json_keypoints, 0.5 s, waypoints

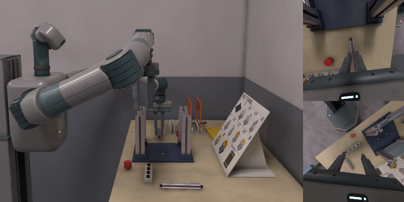R 474 -97 277, 0 0 -100, 68 73 0, 64. L 538 377 32, 0 0 -100, -100 -3 0, 19. Base. Camera 519 -1511 580, -1 98 -20, 100 1 0
{"right": {"points": [473.8, -97.3, 397.3, 445.1, -127.8, 277.3, 502.1, -66.2, 277.4]}, "left": {"points": [538.2, 376.7, 152.4, 518.6, 376.4, 32.3, 558.0, 377.4, 32.4]}, "base": [0.0, 0.0, 0.000]}

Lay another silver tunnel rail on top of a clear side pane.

{"right": {"points": [473.5, -97.5, 397.5, 444.9, -128.0, 277.5, 501.9, -66.4, 277.6]}, "left": {"points": [524.8, 346.3, 292.6, 517.8, 346.0, 172.4, 538.4, 346.6, 173.0]}}
